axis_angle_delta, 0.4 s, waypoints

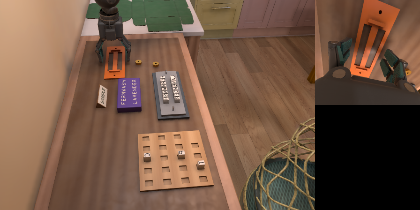R 917 -153 35, 1 0 -100, -97 -26 -1, 88. Camera 630 606 555, 11 -71 -70, -99 -16 1

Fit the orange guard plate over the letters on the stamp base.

position: 0.0 0.1 -1.2; rotation: -0.83 0.55 0.06 0.5
